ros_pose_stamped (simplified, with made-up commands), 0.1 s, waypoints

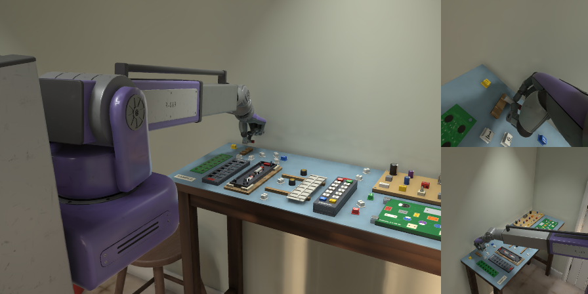R 875 183 37, 5 0 -100, 99 9 5, 0, tips 18 37 105, 19 56 103, 7 31 73, -8 28 66, -17 31 57. Base. Camera -411 -571 559, 78 53 -34, 55 -83 -3
pose: {position: {x: 0.8745, y: 0.1826, z: 0.0368}, orientation: {x: 0.674, y: 0.738, z: 0.018, w: 0.020}}
gripper: {position: 0.0000}
thumb: {thumb_x: 0.0177, thumb_y: 0.0371, thumb_z: 0.1046}
index: {index_x: 0.0193, index_y: 0.0555, index_z: 0.1031}
middle: {middle_x: 0.0069, middle_y: 0.0312, middle_z: 0.0727}
ring: {ring_x: -0.0082, ring_y: 0.0281, ring_z: 0.0658}
little: {little_x: -0.0171, little_y: 0.0308, little_z: 0.0572}
base: {forward: 0.0000, left: 0.0000, turn_left: 0.000}

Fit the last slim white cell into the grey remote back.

pose: {position: {x: 0.7858, y: 0.1354, z: 0.0368}, orientation: {x: 0.423, y: 0.906, z: -0.008, w: -0.001}}
thumb: {thumb_x: 0.0177, thumb_y: 0.0432, thumb_z: 0.1009}
index: {index_x: 0.0203, index_y: 0.0499, index_z: 0.0999}
middle: {middle_x: 0.0069, middle_y: 0.0325, middle_z: 0.0699}
ring: {ring_x: -0.0082, ring_y: 0.0283, ring_z: 0.0635}
little: {little_x: -0.0168, little_y: 0.0309, little_z: 0.0573}
base: {forward: -0.0003, left: 0.0004, turn_left: -0.001}
